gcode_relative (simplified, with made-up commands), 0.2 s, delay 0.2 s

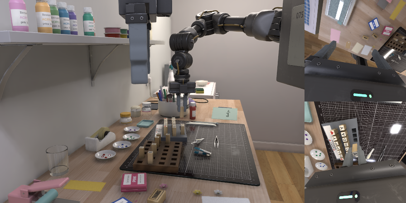R 429 -392 835, 0 1 -100, -100 -4 0, 14. L 558 298 1071, 0 0 -100, 0 -100 0, 110. Base. Camera 537 675 1106, 2 -98 -22, -100 -2 -2

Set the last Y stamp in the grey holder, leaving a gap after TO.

T1 G91 G1 X-0.3 Y-0.4 Z-0.6 A0.0 B0.0 C0.0 S10.0
